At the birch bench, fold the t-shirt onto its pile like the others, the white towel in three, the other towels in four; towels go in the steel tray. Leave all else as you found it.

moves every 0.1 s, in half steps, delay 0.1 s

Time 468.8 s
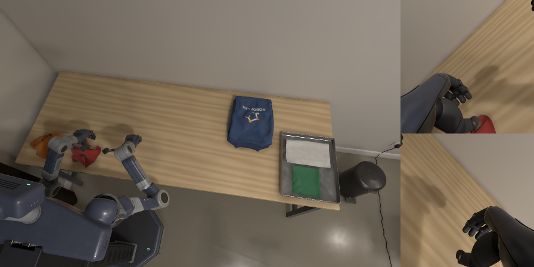C565 R394817375499600500494500600034t515522624i521571625m504572625r488572622l473574609e436812299 L332817382500600500472500404034t515477625i521429625m504428625r487428621l472427609e287820317

B499544501
B499541500
B498538500
B498536500
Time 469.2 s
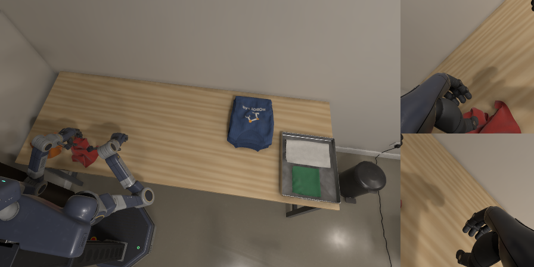C565 R376817377499600500493500600034t515522624i521571625m504572625r488572622l473574609e418812302 L314817384500600500472500404034t515477625i521429625m504428625r487428621l472427609e268820319

B499532500
B500529500
B499525500
B499522500
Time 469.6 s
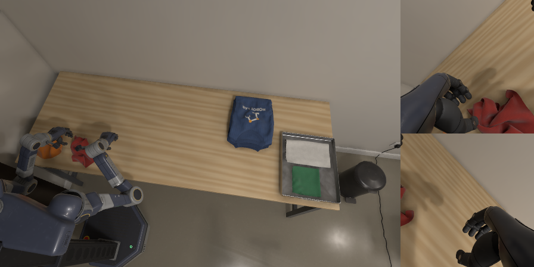C565 R363817378499600500494500600034t515522624i521571625m504572625r488572622l473574609e405812303 L300817385500600500472500404034t515477625i521429625m504428625r487428621l472427609e255820320

B499519500
B500515500
B500511500
B500508500
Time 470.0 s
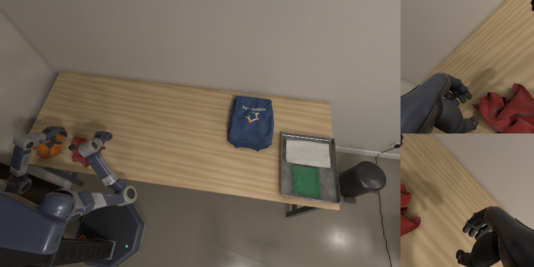C565 R356817379499600500493500600034t515522624i521571625m504572625r488572622l473574609e398812304 L294817386500600500472500404034t515477625i521429625m504428625r487428621l472427609e249820321

hold
B500501500
hold
hold
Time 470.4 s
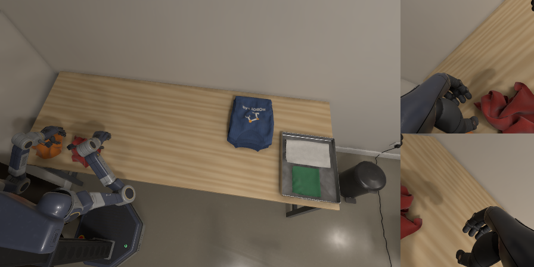C565 R355817379499600500493500600034t515522624i521571625m504572625r488572622l473574609e397812304 L293817386500600500472500404034t515477625i521429625m504428625r487428621l472427609e247820321

hold
hold
R491514508i500501500r500496500l500496500 L496526476498492499500i500501500m500501500
R485528517t501505500i500499500m500499500 L497552453496486501500
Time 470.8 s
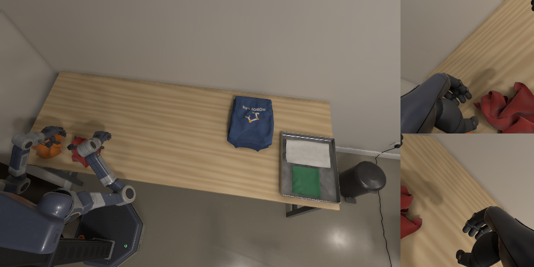C565 R355818380499600500494500600034t515522624i521571625m504572625r488571622l473573609e397812304 L293819384500600499474499403034t515477625i521429625m504428625r487428621l472427609e248821318

R482534518t500503500i500498500m500497500l500497500 L497562443494482500500
R482532520i500499500m500499500l500499500 L497560443494482500500
R481532522501500498500t500505499i500497500m500498500 L497562445495484503500
R481534522t500499500i500501500m500501500 L496562449495484503500
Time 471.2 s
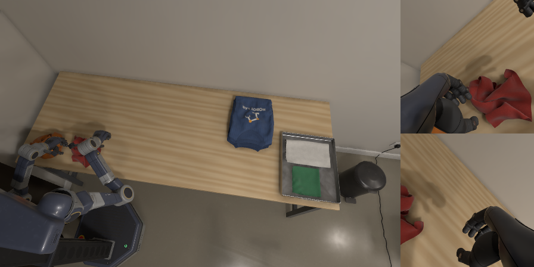C565 R351825385500600500493500600029t515526624i521570625m504570625r488568622l473570609e394813305 L292833372500600494487494401033t515478625i521430625m504429625r487428621l472427609e254825296

R482534518t500503500i500498500m500499500 L496562457496484501500
R483532516t500499501m500498500 L497562466496488501500
R482532513t500502500i500499500m500499500 L498560479498494501500
R482532512t500499500i500499500m500498500 L499560489
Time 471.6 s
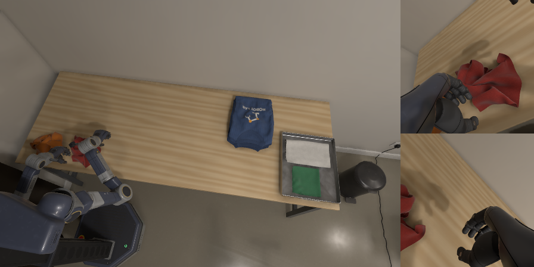C565 R347833389500600500493500600026t515527624i521568625m504568625r488568622l473570609e392814306 L292846365499600491496491400033t515478625i521430625m504429625r487428621l472427609e259823278

R483530510t500499500e495502503 L499558496
R483526508e497500503 L499554498
R486522504 L499546498
R489518501 L499540498
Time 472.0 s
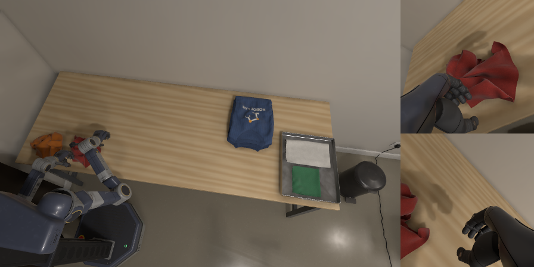C565 R344839391500600500493500600026t515527624i521567625m504567625r488568622l473570609e391814306 L292858365499600491496491400033t515478625i521430625m504429625r487428621l472427609e261821272

R491514502 L499534498
R494510500 L501528498
L501516498
hold
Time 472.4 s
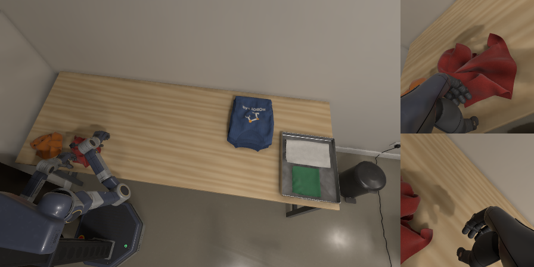C565 R342842391500600500493500600026t515527624i521567625m504567625r488568622l473570609e390815306 L292865364499600491496491400033t515478625i521430625m504429625r487428621l472427609e262820270

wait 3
L498500499
L498502499
R499500498 L499502498
L501502498
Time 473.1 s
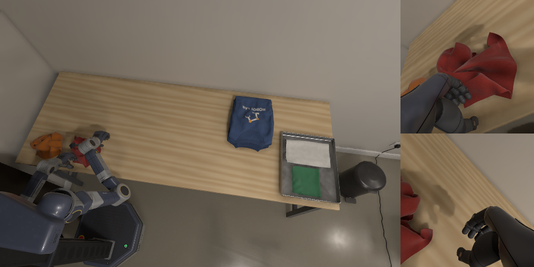C565 R342842391500600500493500600026t515527624i521567625m504567625r488568622l473570609e390815306 L292865365499600491496491400033t515478625i521430625m504429625r487428621l472427609e262820270

L501504498
L499504498
L499504498
hold
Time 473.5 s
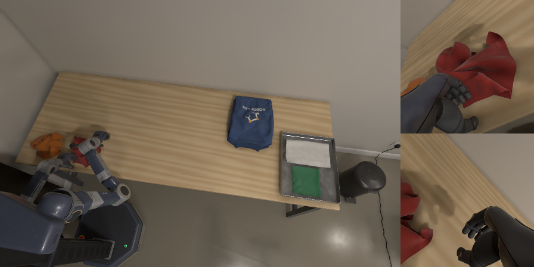C565 R342842391500600500493500600026t515527624i521567625m504567625r488568622l473570609e390815306 L292866364499600492496492400033t515478625i521430625m504429625r487428621l472427609e262820270

Li500499500
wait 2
L498502493i500499501
L494502486
L491502479
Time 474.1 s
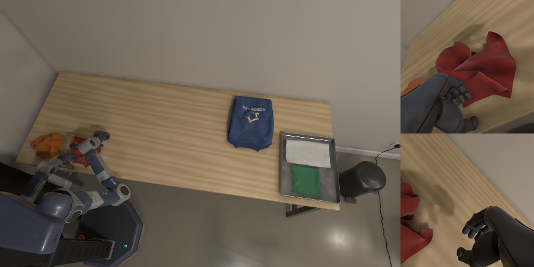C565 R342842391500600500493500600026t515527624i521567625m504567625r488568622l473570609e390815306 L292866364500600492496492400034t515478625i521428626m504429625r487428621l472427609e262819268

L492502477
L492502477
L492502477i500501500
L492502477
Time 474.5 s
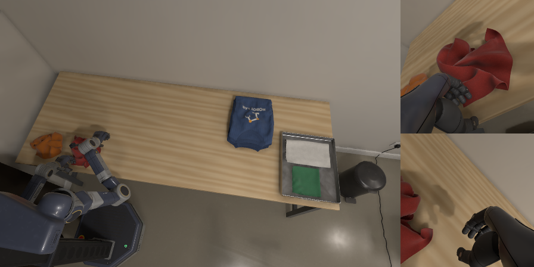C565 R342842391500600500493500600026t515527624i521567625m504567625r488568622l473570609e390815306 L290866359500600492496492400034t515478625i521428626m504429625r487428621l472427609e263817263

L491502479
L493502481i500502499
hold
hold
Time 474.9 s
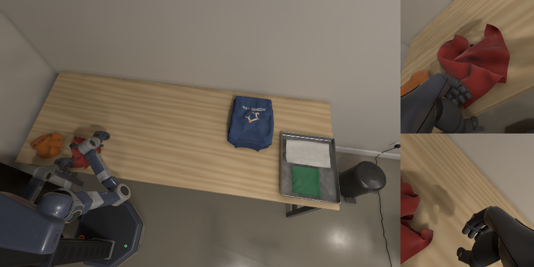C565 R342842391500600500493500600026t515527624i521567625m504567625r488568622l473570609e390815306 L289866356499600492496492400033t515478625i521430625m504429625r487428621l472427609e264815259

hold
L499492502502500499500t500499499i500499500m500499500r500503500l500502500
L500482508506500500500t501494499i500501500m500501500r500506500l500505500
L501480513508500500500t500498500r500501500l500501500
L502482515509500498500t500497500i500501500m500501500r500503500l500503500
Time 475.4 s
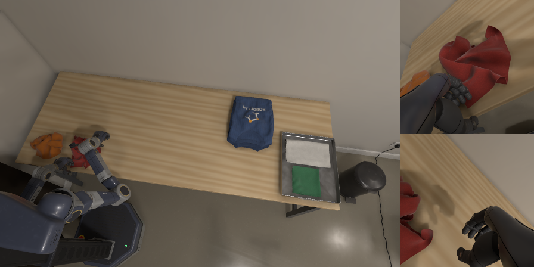C565 R342842391500600500493500600026t515527624i521567625m504567625r488568622l473570609e390815306 L289864357500600494496494400030t515475624i521430625m504429625r487432621l472430609e264815260

L501484519507500498500t500494499i500503500m500502500r500502500l500503500
L501486519506500500500t500501500i500500501m500501500r500498500l500499500
L501492511r500497500
Li500499500
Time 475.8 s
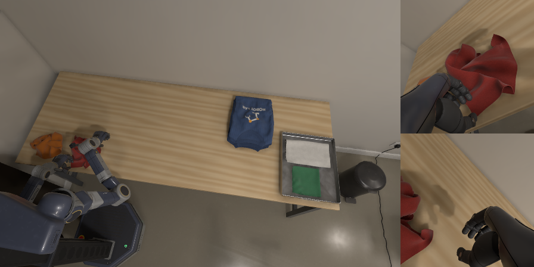C565 R342842391500600500493500600026t515527624i521567625m504567625r488568622l473570609e390815306 L290861362500600500495500400026t515472624i521432625m504431625r487432621l472431609e263816262

hold
hold
L501504504500492500500
L501508511502486501500
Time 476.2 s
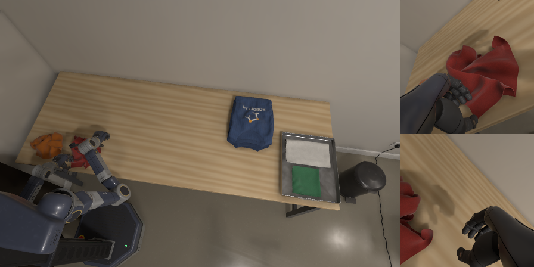C565 R342842391500600500493500600026t515527624i521567625m504567625r488568622l473570609e390815306 L290861362500600499498499400029t515475624i521431625m504431625r487430621l472429609e263817262

L501510513502486501500
L502514509500490500500
L501516504500494500500
L500516500
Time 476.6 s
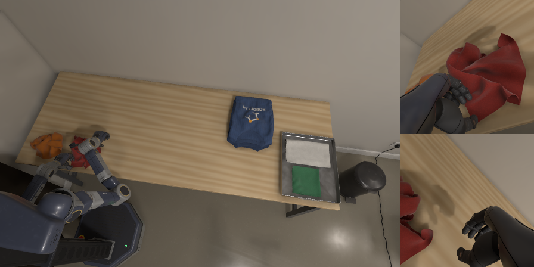C565 R342842391500600500493500600026t515527624i521567625m504567625r488568622l473570609e390815306 L290864365500600500506500400029t515475624i521431625m504431625r487430621l472429609e264818265

hold
L499504498
hold
hold
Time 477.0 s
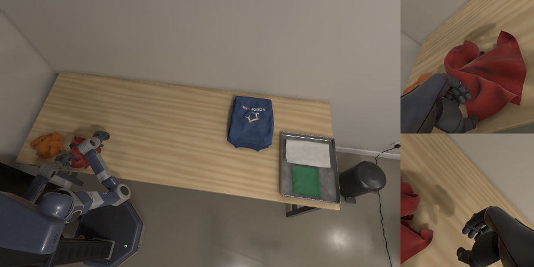C565 R342842391500600500493500600026t515527624i521567625m504567625r488568622l473570609e390815306 L290865365500600500506500400029t515475624i521431625m504431625r487430621l472429609e264818265

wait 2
L500502500i500499500
L500506500
L499508498
L499508498
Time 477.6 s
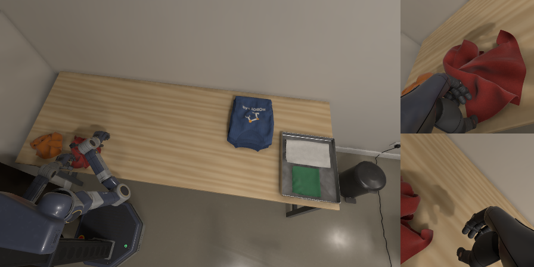C565 R342842391500600500493500600026t515527624i521567625m504567625r488568622l473570609e390815306 L290866365500600500506500400029t515475624i521431625m504431625r487430621l472429609e264818265

L499510498
hold
Li500499501m500499501
hold
hold
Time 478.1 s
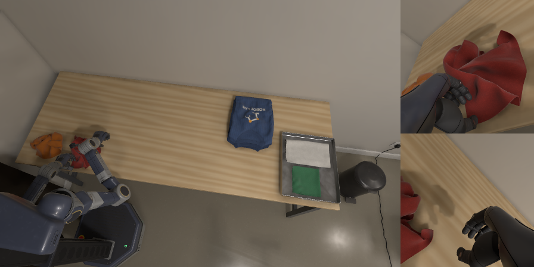C565 R342842391500600500493500600026t515527624i521567625m504567625r488568622l473570609e390815306 L290866365500600501506501400029t515476624i521432625m504432625r487430621l472429609e264818265

hold
Li500500501m500501501r500501500l500502500
L499508498t500496500i500504500m500505500r500505500l500505500
Li500505500m500505500
L498508499t500496500i500505500m500506500r500505500l501506500
L498506499t500496500i500505500m500505500r500505500l501506500
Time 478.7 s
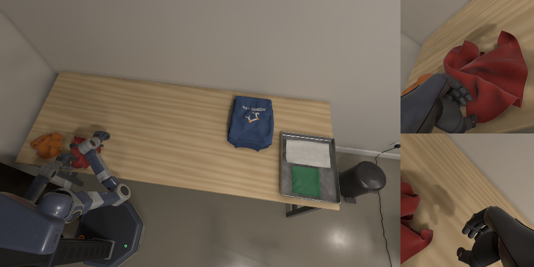C565 R342842391500600500493500600026t515527624i521567625m504567625r488568622l473570609e390815306 L290866366500600501506501400022t515473624i521436625m504437625r487435621l472434609e264818265

L498508499t500496500i500505500m500505500r500505500l500506500
L498508499t500496500i500506500m500506500r500505500l500505500
L499508498t500496500i500506500m500505500r500505500l500506500
L499510498t500495500i500506500m500506500r500505500l500506500
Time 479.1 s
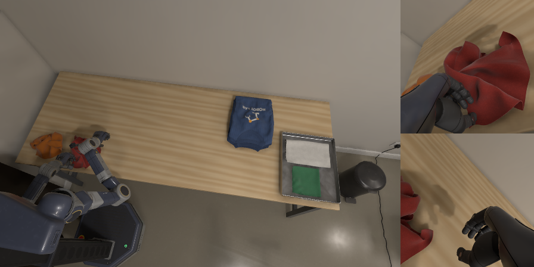C565 R342842391500600500493500600026t515527624i521567625m504567625r488568622l473570609e390815306 L290866367500600501506501400012t515469624i521441626m504444626r487441622l472441609e263818266

Lt500495500i500507500m500506500r500505500l500506500
Lt500495500i500501500m500506500r500505500l500506500
L500510494t500494500i500500499m500506500r500505500l500506500
Lt500494500r500505500
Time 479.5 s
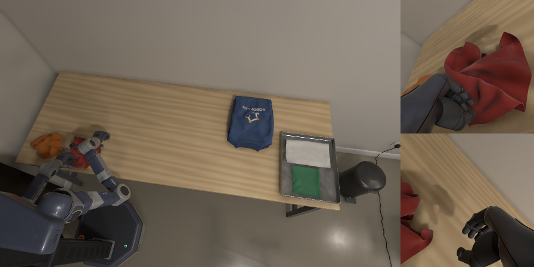C565 R342842391500600500493500600026t515527624i521567625m504567625r488568622l473570609e390815306 L290866367500600501506501400002t515464625i521444626m504451626r487447622l472449610e263819267

Lt500494499r500505500
Lt501493500r500504500
L499508496t501493500
hold
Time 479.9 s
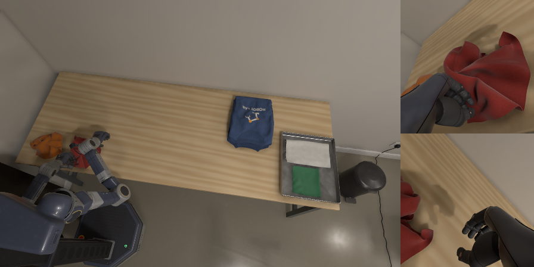C565 R342842391500600500493500600026t515527624i521567625m504567625r488568622l473570609e390815306 L290866367500600501506501400000t515459625i521443625m504452626r487452622l472451610e263819267

Lt501495499i500502500m500502499
Lt501492497i500506499m500503498
Lt501487495i499508498m500504497
Lt501486495m501505497
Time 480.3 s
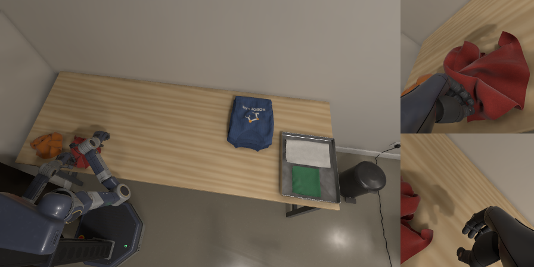C565 R342842391500600500493500600026t515527624i521567625m504567625r488568622l473570609e390815306 L290866367500600500506500400000t515455624i521447625m504452626r487453622l472451610e263819267

hold
L497506495
Li500505498
hold
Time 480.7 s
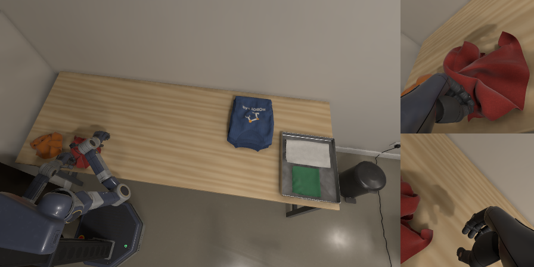C565 R342842391500600500493500600026t515527624i521567625m504567625r488568622l473570609e390815306 L290866367500600501506501400000t515454624i521446625m505453625r487453622l472451610e263819267

hold
L499492498
L499482498
L498482499
L499492498m500504498
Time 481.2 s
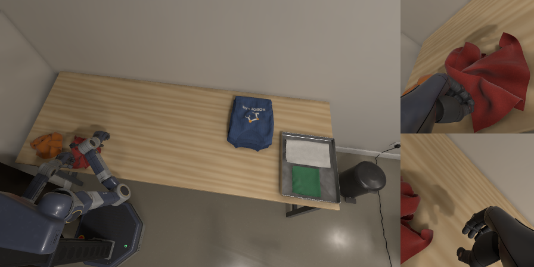C565 R342842391500600500493500600026t515527624i521567625m504567625r488568622l473570609e390815306 L290864367500600500506500400000t515454624i521445625m505453625r487453622l472451610e263819267

hold
hold
hold
Lt500497498i499504499m500498499r500496500l500496500
L497494497t500500499i499501499m500495500r500494500l500495500
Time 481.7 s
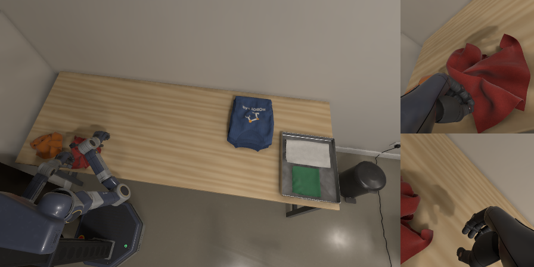C565 R342842391500600500493500600026t515527624i521567625m504567625r488568622l473570609e390815306 L290864367500600500506500400000t515454624i521445626m504452625r487452622l472450609e263819267

L495488495t500510500i500494500m500491500r500488501l499485501
L496488493t500519501i500489500m500482501r500479501l499484501
L494488492501500498500t501518501i500486500m500480500r501485500l500486500
L494488492t500516500i500488500r501492499l501493499
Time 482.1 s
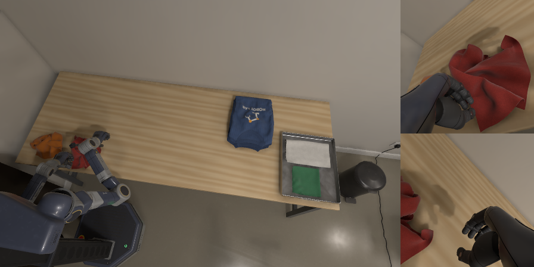C565 R342842391500600500493500600026t515527624i521567625m504567625r488568622l473570609e390815306 L289861366500600500506500400019t515469625i521435625m504435626r487433622l471434610e263818266

L496488493i500493500r500495499l501493499
L496488493l501494499
L496488493
L497492495
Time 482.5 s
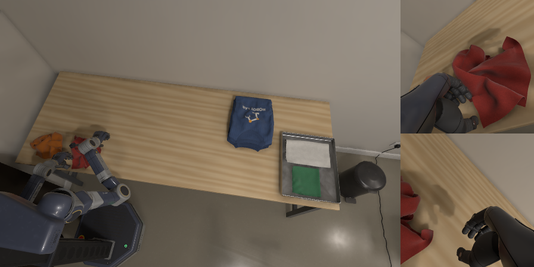C565 R342842391500600500493500600026t515527624i521567625m504567625r488568622l473570609e390815306 L288859364501600500506500400034t515477624i521429625m504429625r487429622l472426609e264817264

hold
hold
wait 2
L507506498500502500500t500502500i500499500m500499500r500498500l500499500
L516514496500504500500
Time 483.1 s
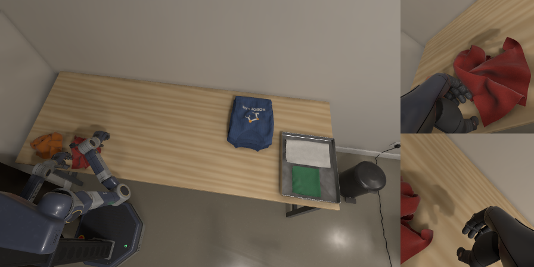C565 R342842391500600500493500600026t515527624i521567625m504567625r488568622l473570609e390815306 L289859364500600500505500400034t515478624i521428625m504428625r487428622l473426609e263817264

L518518497499504502500i500499500m500499500
L514520496499504502500
L509522496
L505522497
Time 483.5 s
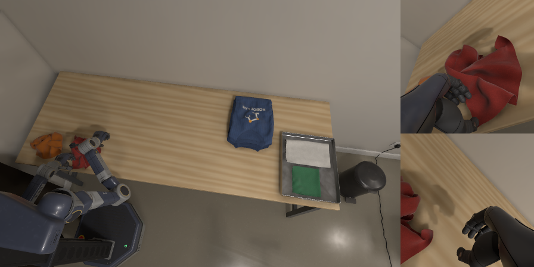C565 R342842391500600500493500600026t515527624i521567625m504567625r488568622l473570609e390815306 L292864364499600499503499400037t515479624i521428625m504427625r487426622l472425609e263818265

L501512498
L499504498
hold
hold
hold
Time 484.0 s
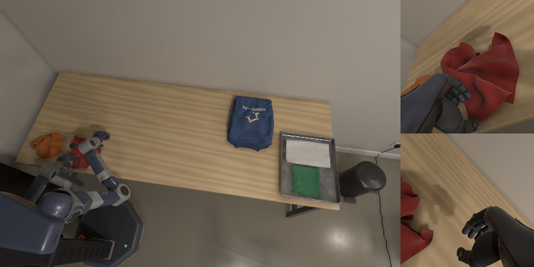C565 R342842391500600500493500600026t515527624i521567625m504567625r488568622l473570609e390815306 L292865364499600500503500400037t515479624i521428625m504427625r487426622l472425609e263818265

L501502498
L501506498
L498508499
L498508499
L499508498i500499500
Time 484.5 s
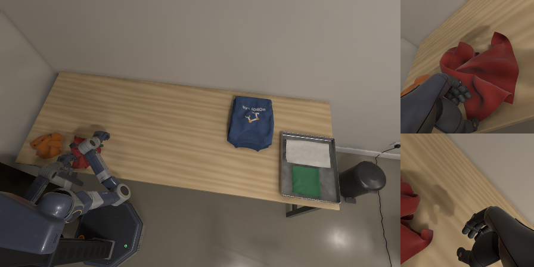C565 R342842391500600500493500600026t515527624i521567625m504567625r488568622l473570609e390815306 L292866364500600500503500400036t515479624i521428625m504428625r487426622l472425609e263818265

Lm500499501
Li500498500m500498501
hold
Li500497501
hold
Li500497501m500497501
hold
Lt500496500i500502501m500502501r500504500l500505500
Li500504500m500504500r500505500
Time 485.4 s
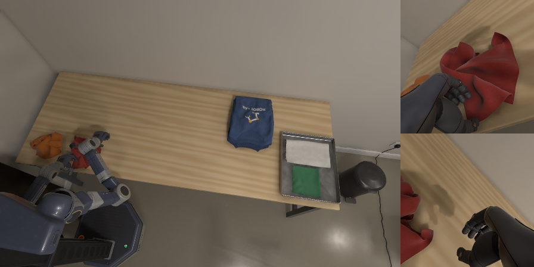C565 R342842391500600500493500600026t515527624i521567625m504567625r488568622l473570609e390815306 L292866364500600501503501400036t515479624i521428625m504428625r487426622l472425609e263818265

Lt500496500i500504500m500504500r500505500l500505500
Lt500496500i500506500m500505500r500505500l500505500
Lm500505500r500505500l500505500
L498510493t500497500i500505500m500505500r500505500l500505500
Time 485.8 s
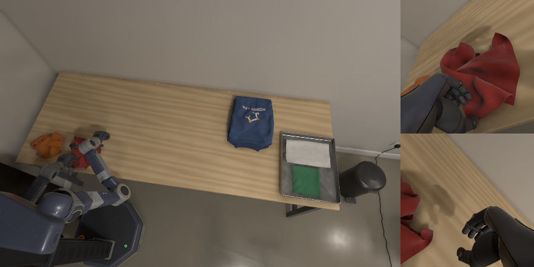C565 R342842391500600500493500600026t515527624i521567625m504567625r488568622l473570609e390815306 L292866364500600501503501400027t515474624i521432626m504433625r487433622l472432609e263818265

Lt500497500i500506500m500505500r500505500l500505500
L500508494t500496500i500506500m500505500r500505500l500505500
Li500501500m500505500r500505500l500505500
Lt500496500m500505500r500505500l500505500
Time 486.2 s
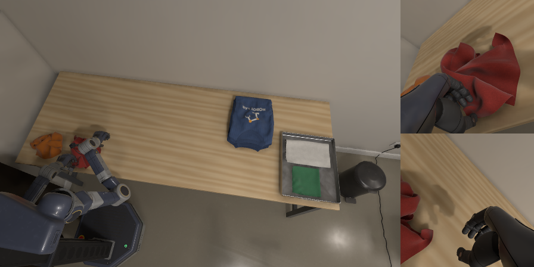C565 R342842391500600500493500600026t515527624i521567625m504567625r488568622l473570609e390815306 L292866364500600501503501400018t515471624i521438626m504439625r487439622l472438609e263818265

L498508493t500496500m500505500r500505500l500505500
Lt500496500m500505500r500505500l500505500
Lt500495500m500505500r500505500l501505500
Lt500495500m500505500r500505500l501505500
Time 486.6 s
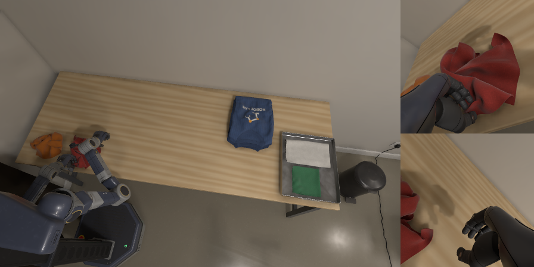C565 R342842391500600500493500600026t515527624i521567625m504567625r488568622l473570609e390815306 L292866364500600501503501400011t515467624i521438625m504445625r487445622l472444609e263818265

L499508496t500495500m500504500r500505500l500505500
Lt500495500m500505500r500506500l500504500
Lt500494500m500505500
Lt500493500m500499500
